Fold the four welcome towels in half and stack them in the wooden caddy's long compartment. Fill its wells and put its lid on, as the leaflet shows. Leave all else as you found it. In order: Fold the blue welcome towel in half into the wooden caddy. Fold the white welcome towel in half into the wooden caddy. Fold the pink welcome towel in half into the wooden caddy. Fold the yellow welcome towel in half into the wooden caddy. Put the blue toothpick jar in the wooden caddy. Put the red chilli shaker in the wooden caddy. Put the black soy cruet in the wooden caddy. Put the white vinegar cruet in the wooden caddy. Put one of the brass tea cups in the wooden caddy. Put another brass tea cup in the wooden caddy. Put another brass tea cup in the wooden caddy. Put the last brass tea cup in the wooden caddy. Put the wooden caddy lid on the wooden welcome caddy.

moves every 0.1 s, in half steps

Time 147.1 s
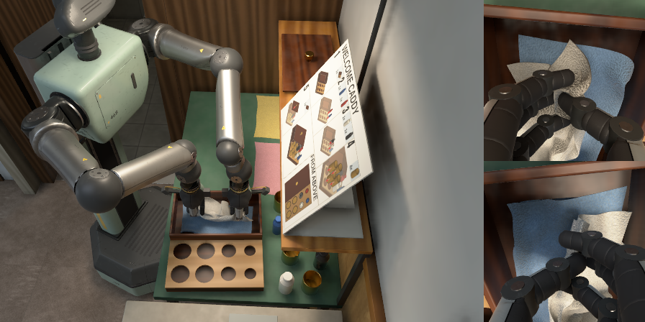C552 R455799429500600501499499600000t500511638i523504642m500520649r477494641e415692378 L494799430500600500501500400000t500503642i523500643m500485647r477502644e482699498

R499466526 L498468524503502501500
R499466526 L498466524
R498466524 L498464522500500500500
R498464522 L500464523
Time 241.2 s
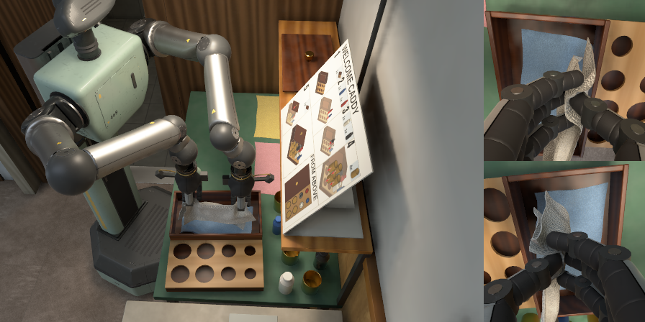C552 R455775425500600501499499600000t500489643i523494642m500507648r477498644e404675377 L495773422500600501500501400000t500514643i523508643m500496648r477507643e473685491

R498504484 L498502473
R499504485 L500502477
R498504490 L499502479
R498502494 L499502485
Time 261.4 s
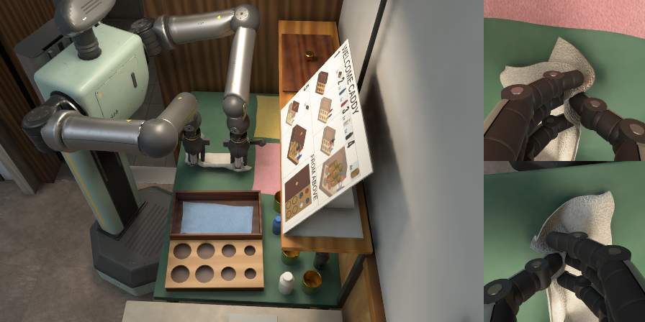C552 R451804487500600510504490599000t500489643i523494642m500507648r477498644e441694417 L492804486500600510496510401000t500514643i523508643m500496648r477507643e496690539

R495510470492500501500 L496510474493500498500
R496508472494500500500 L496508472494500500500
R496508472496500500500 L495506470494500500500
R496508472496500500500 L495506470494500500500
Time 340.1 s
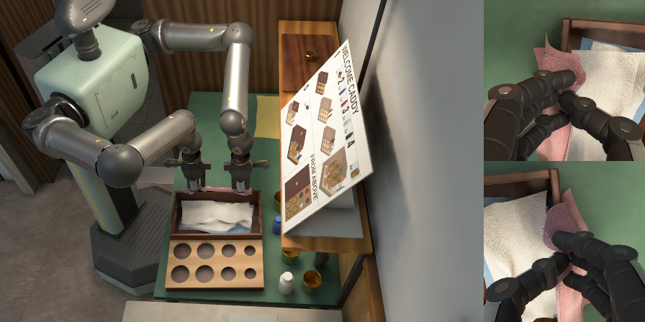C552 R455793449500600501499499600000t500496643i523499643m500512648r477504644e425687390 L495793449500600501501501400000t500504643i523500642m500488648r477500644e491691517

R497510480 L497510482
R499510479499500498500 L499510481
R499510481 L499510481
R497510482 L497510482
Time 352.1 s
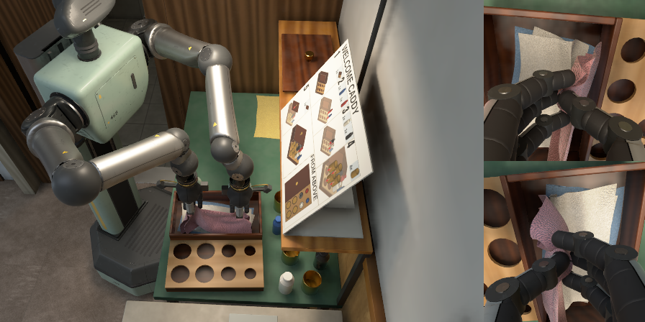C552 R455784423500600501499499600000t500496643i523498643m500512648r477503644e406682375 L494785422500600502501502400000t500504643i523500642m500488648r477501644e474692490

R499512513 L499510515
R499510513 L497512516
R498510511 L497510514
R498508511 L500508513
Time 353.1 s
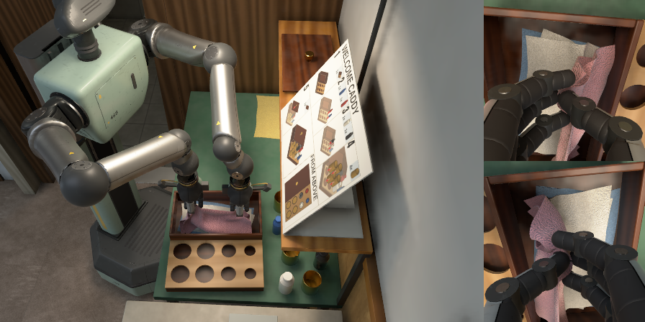C552 R455788426500600501499499600000t500496643i523498643m500512648r477503644e409684376 L494789426500600502501502400000t500504643i523500642m500488648r477501644e478693494

R500502506 L498502507
R501506508 L499506509
R500508511500502500500 L500508511
R500510511 L500510513
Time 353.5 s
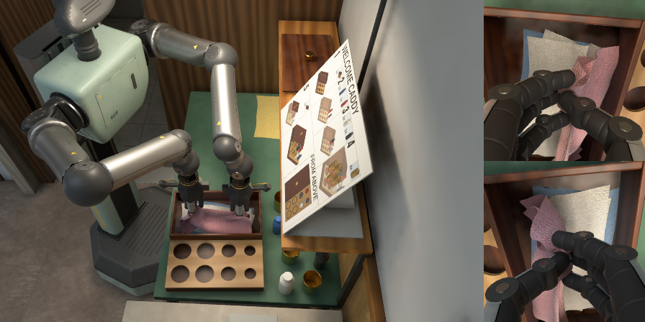C552 R455789427500600501499499600000t500496643i523498643m500512648r477503644e410685377 L494791427500600502501502400000t500504643i523500642m500488648r477501644e478694495

R500510513 L500510513
R500510513 L499510513499500498500
R500512513500500500500 L499510513
R500512511 L500512513
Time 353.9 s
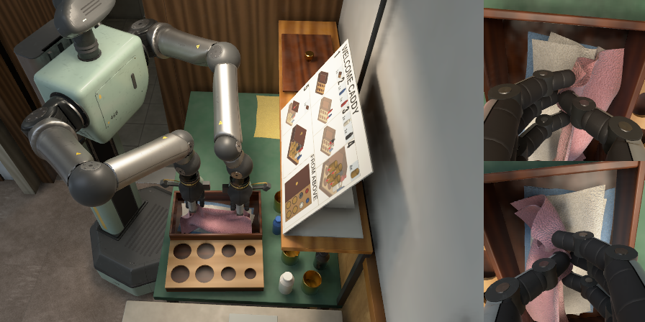C552 R455792429500600501499499600000t500496642i523498643m500512648r477503644e413687378 L495793429501600502501502400000t500504643i523500642m500488648r477501644e480694497

R500512511 L500512513
R500512511503500501500 L500512513
R500512511 L500510513502500499500
R500512511502500499500 L500510513
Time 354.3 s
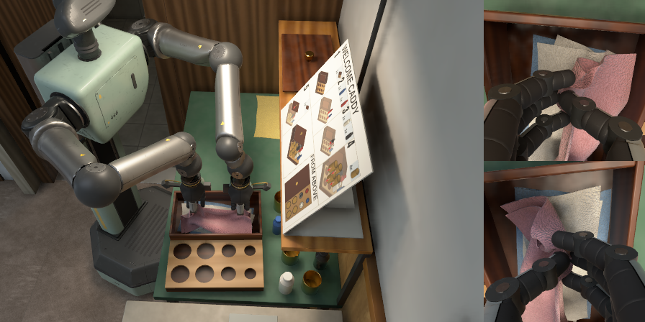C552 R456795431499600502499498600000t500496642i523498643m500512648r477503644e414689379 L495796431501600502501502400000t500504643i523500642m500488648r477501644e482696498

R500512511502500499500 L498512511503500501500
R500512511502500499500 L499512513
R500512511502500499500e508508505 L500510513502500499500
R500512511502500499500e505504502 L500510513502500499500
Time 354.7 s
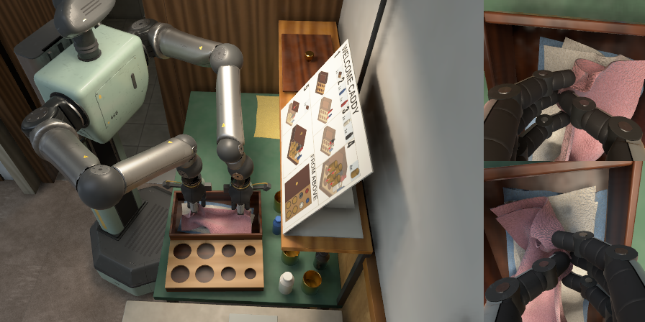C552 R456798433500600504499496600000t500496642i523498643m500512648r477503644e416691379 L495799433500600504501504400000t500504643i523500642m500488648r477501643e482697498

R500512511504500500500 L500510513504500500500
R499512513504500500500 L501510515504500500500
R500510513506500500500 L499508513504500500500
R500508511 L499508513504500499500
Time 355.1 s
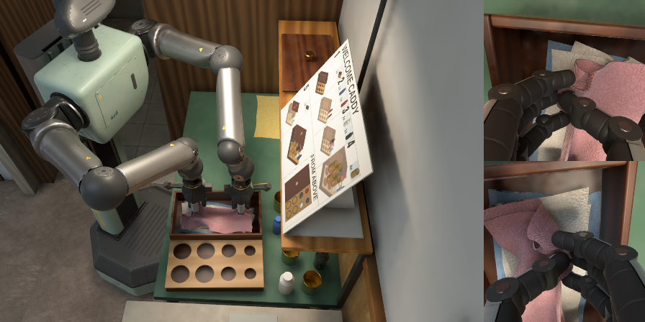C552 R456801436499600508499492600000t500496642i523498643m500512648r477503644e416694379 L495801436500600507501507400000t500504643i523500642m500488648r477501643e482699498

R499506509504500499500 L499506513504500499500
R499506509 L500504511504500500500
R498504507502500499500 L498502507
L498500505
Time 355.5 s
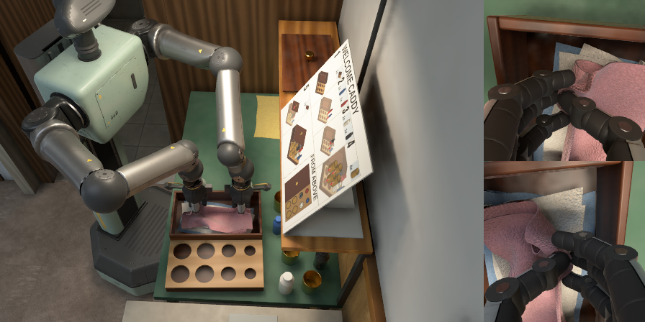C552 R456803437500600510499490600000t500496642i523498643m500512648r477503644e417695379 L495803438500600510501510400000t500504643i523500642m500488648r477501643e482699497

R499498503
hold
hold
R499498503502500499500 L499498503502500499500
R499498503503500501500 L499498503504500499500
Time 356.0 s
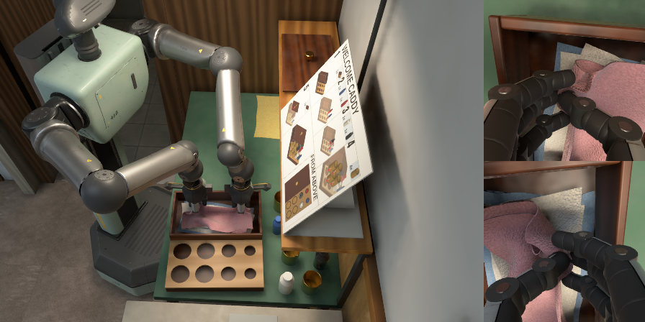C552 R456803437500599511499489599000t500496642i523498643m500512648r477503644e416695378 L495803438500599510501510401000t500504643i523500642m500488648r477501643e482699497

R500500504504500500500 L500500504506500500500
R500500504508500499500 L500500506506500500500
R498500505510500498500 L498502507509500501500
R498500505511500500500 L498500507513500500500
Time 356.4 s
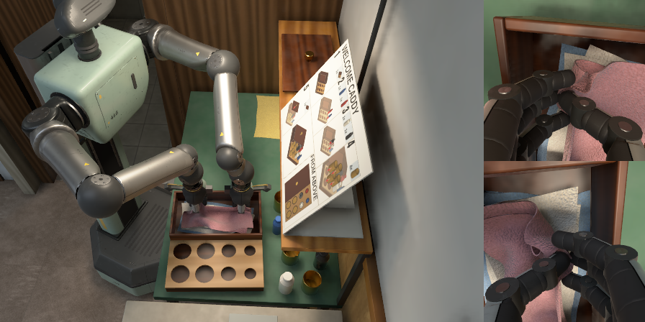C552 R456803438500599516499484599000t500496642i523498643m500512648r477503644e414697376 L495803439500599516501516401000t500504643i523500642m500488648r477501643e479700493

R498500507513500500500 L498500507513500500500
R498500507513500500500 L498502507513500500500
R500500504513500500500 L498502507513500500500
R500502506513500500500t500512494 L498502507513500500500
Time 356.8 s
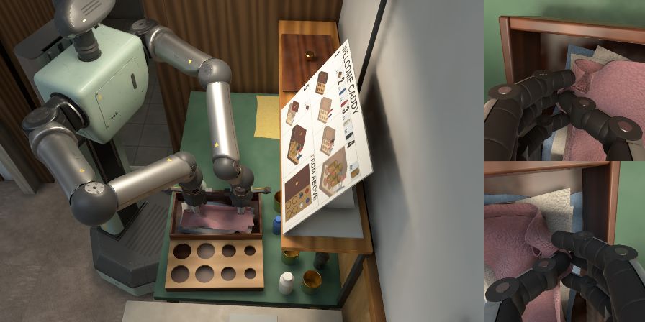C552 R456803439500597525499475597000t500496642i523498643m500512648r477503644e410700373 L495804440500597525501525403000t500504643i523500642m500488648r477501643e473703486

R498502507513500500500 L499502509515500499500
R500500506513500500500 L498502507515500499500
R500500504513500500500m500485494 L498500505511500500500
R498502505511500500500 Le481532479
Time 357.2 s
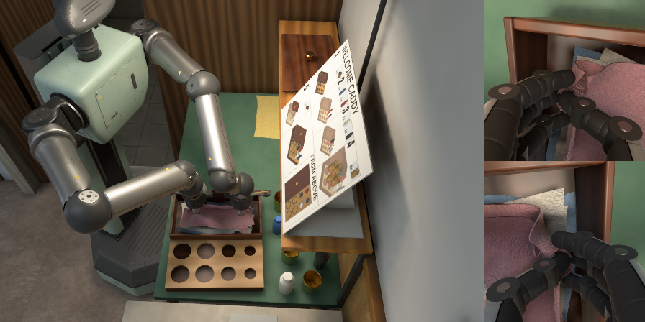C552 R456804440500594534499466594000t500496643i523498643m500512648r477503644e407703370 L495804440500594534501534406000t500504643i523500642m500488648r477501643e465708478

R498502505509500501500r500497499 L499498509502500499500
R500500506506500500500 L498500511502500499500
L497498510
Ri500499500 L496498508
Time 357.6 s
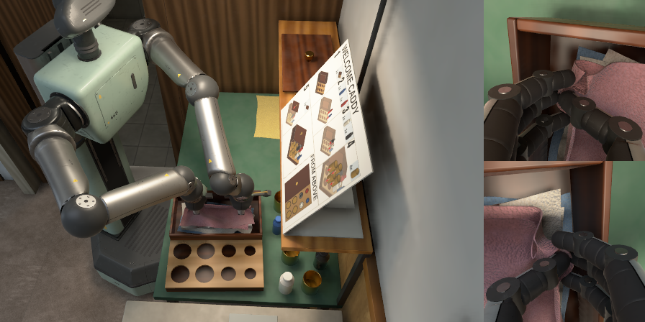C552 R456804441500592539499461592000t500496643i523498643m500512648r477502644e405704368 L495804441500593536501536407000t500504643i523500642m500488648r477501643e464710478

hold
R499498503500500500500
Rm500484494
Rt500510495i500502501m500486495r500499500 L497498503t500490495i500498501m500513495r500499500
R498496501496500500500t500498499i500510503m500495497r500507502 L498496501t500502499i500490503m500504498r500491502
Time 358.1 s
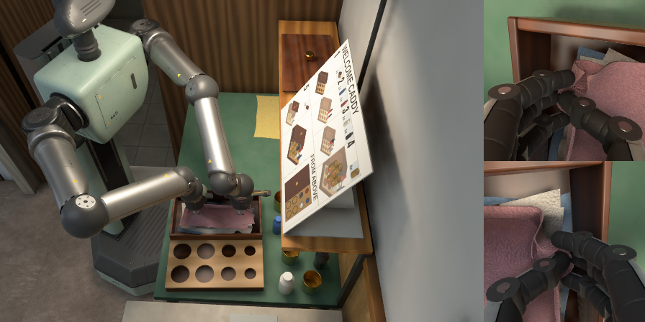C552 R456804441500592539499461592000t500496643i523498643m500512648r477503644e405704368 L495804441500593536501536407000t500504643i523500643m500488648r477501644e464710478

R499494498494500500500t500486502i500520504m500505499r500516503 L497494499498500501500t500514502i500482504m500494499r500481503
R499492498494500500500t500481502i500521503m500509498r500518502 L499492498496500500500t500519502i500481503m500491499r500479503
R499492498494500500500t500481502m500510499 L499492498t500519502i500486502m500489499
R499492498494500500500t500489501m500507500 L497492499498500501500t500511501m500493500
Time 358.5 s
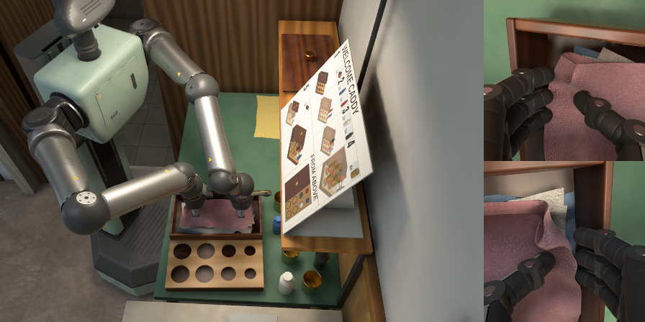C552 R456803439500594534499466594022t500480645i523519647m500520646r477519646e406702369 L496803440500594534501534406022t500520645i523481646m500480646r477481647e464709478

R497490499494500500500i500504500m500503500 L497492499496500501500m500497500
R498490501494500500500 L499490498
R498490501494500500500 L500490500496500500500
R500488500494500500500 L496490501494500500500
